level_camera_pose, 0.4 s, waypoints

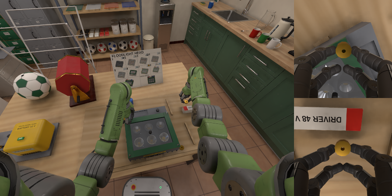R 289 715 548, 0 100 1, -98 1 -20, 22, tips 18 -19 147, 18 19 147, -18 7 143, -18 -7 143. L -115 648 348, 0 100 0, 31 0 95, 22, tips 19 20 147, 18 -18 147, -18 -10 144, -18 8 144. Base. Head 0 52. Camera 789, 0 79 62, 100 0 0
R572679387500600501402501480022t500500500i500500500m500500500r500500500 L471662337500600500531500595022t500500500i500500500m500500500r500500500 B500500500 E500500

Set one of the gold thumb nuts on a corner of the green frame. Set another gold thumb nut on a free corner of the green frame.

R572679387500600501402501480007t500512496i500484495m500497499r500502499 L471664337500600500531500595007t500492497i500511496
